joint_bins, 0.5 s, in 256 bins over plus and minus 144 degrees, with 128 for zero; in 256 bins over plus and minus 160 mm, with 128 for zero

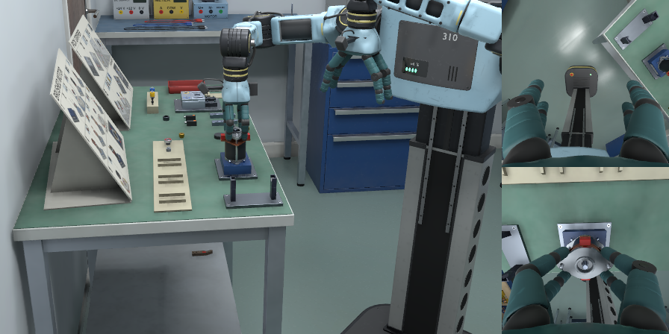R joints 41 79 -38 114 -96 97 -14, 410 -372 106, 0 0 -100, -71 -70 0, 43, tips 19 -30 131, 19 29 130, -19 29 131, -19 -30 131. L joints 106 6 -80 84 -75 103 -9, 408 -52 273, 0 0 -100, 0 -100 0, 112, tips 19 66 131, 19 -66 131, -19 -66 131, -19 66 131. Torso joints 746. Base. Camera 1591 556 657, -74 -55 -40, -60 80 2

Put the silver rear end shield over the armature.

128 128 128 128 128 128 128 144 128 113 129 126 147 131 126 148 131 126 108 131 128 128 128 128 128 128 128 255 128 128 128 128 128 128 128 128 128 128 128 128 128 128 128 128
